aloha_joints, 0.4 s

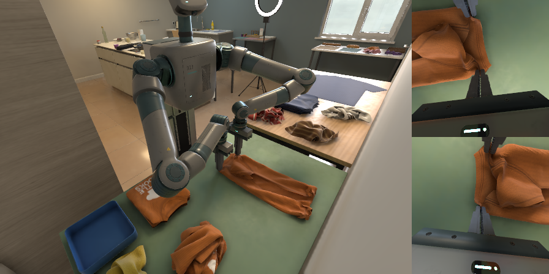R joints 59 28 -96 137 56 -96 19, 326 -85 24, 0 0 -100, 100 0 0, 4. L joints 79 20 -118 136 58 -77 32, 325 73 24, 0 0 -100, -100 0 0, 4. Torso joints 719. Base. Camera 782 -616 699, -59 57 -57, 72 70 -4
[1.372, 0.356, -2.064, 2.377, 1.018, -1.344, 0.563, 0.03, 1.023, 0.488, -1.681, 2.388, 0.971, -1.680, 0.324, 0.03, 0.719, 0.000, 0.000, 0.000]

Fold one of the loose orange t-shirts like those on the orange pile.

[1.505, 0.383, -1.961, 2.404, 1.221, -1.342, 0.508, 0.00, 1.139, 0.481, -1.566, 2.422, 1.179, -1.727, 0.338, 0.00, 0.719, 0.000, 0.000, 0.000]
